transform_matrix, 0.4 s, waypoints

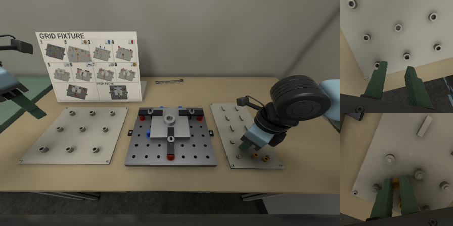R 388 -252 26, -1 0 -100, 64 -77 -1, 12. L 425 365 159, 0 0 -100, -51 -86 0, 29. Base. Head 0 48. Camera 215 0 383, 67 0 -74, 0 -100 0
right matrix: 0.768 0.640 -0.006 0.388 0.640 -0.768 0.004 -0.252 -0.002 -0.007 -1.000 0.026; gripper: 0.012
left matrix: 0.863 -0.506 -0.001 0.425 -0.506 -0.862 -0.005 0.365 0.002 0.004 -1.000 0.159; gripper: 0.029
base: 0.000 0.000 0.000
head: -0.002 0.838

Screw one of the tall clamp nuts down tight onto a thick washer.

right matrix: 0.495 0.869 -0.013 0.393 0.869 -0.495 0.002 -0.241 -0.005 -0.012 -1.000 0.091; gripper: 0.000
left matrix: 0.863 -0.506 -0.001 0.425 -0.506 -0.863 -0.005 0.365 0.002 0.005 -1.000 0.159
head: -0.005 0.837
